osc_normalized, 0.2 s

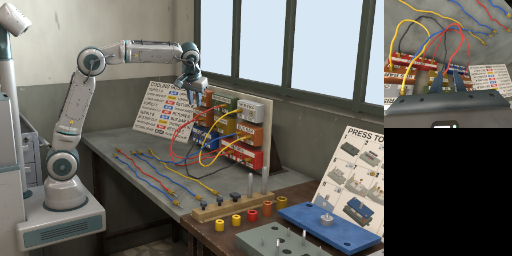R 584 -65 290, 31 32 -89, -49 86 14, 26. Base. Camera -266 -1459 611, 50 83 -25, 86 -51 0

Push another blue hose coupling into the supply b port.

[-0.050, 0.200, -0.094, -0.009, -0.033, 0.231, 0.53, 0.000, 0.000, 0.000]
